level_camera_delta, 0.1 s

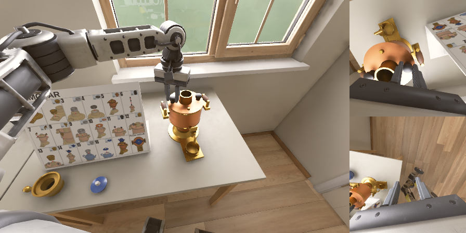R 367 159 133, 0 100 0, 53 0 -85, 42. L -8 310 395, 0 100 0, -95 0 31, 24. Base. Head 11 46. Camera 522, 0 72 69, 100 0 0

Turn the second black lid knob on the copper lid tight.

R500500500 L500500500500552499492 B500500500
